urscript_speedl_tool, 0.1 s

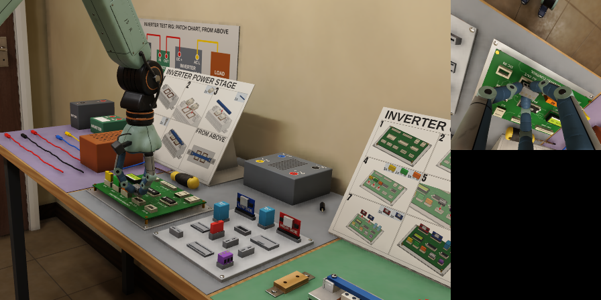R -177 391 1022, -1 100 0, -64 -1 77, 15, tips 0 -15 145, 15 8 146, -13 7 146. Base. Camera 451, 1 28 96, 100 -5 0

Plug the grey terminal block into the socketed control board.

speedl(in_tool([-0.005, 0.004, 0.006, -0.10, 0.08, 0.00]), a=5)
rq_move(255)
set_thumb([0.000, -0.009, 0.007])
set_index([-0.010, 0.011, 0.001])
set_middle([0.000, 0.000, 0.000])
set_base([0.000, 0.000, 0.00])
